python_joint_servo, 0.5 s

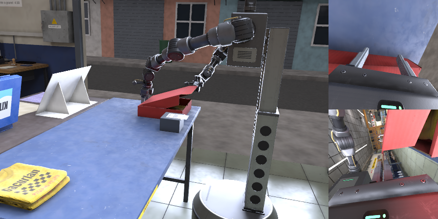R joints 46 54 -103 103 9 42 -52, 355 -128 969, -3 100 0, 6 0 -100, 5. L joints 75 -12 -128 30 -39 18 -28, 670 -8 853, 20 -23 -95, 3 -97 24, 80. Torso joints 856. Base. Camera 11 1652 1331, 28 -92 -28, -95 -31 4
right.servo_j([0.803, 0.939, -1.800, 1.805, 0.152, 0.729, -0.912])
right.gripper.move(0.005)
left.servo_j([1.301, -0.204, -2.227, 0.525, -0.682, 0.314, -0.487])
left.gripper.move(0.080)
torso.move(0.856)
base.move(0.000, 0.000, 0.000)

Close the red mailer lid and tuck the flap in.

right.servo_j([0.813, 0.911, -1.847, 1.758, 0.198, 0.749, -1.295])
right.gripper.move(0.006)
left.servo_j([1.300, -0.205, -2.227, 0.524, -0.682, 0.314, -0.487])
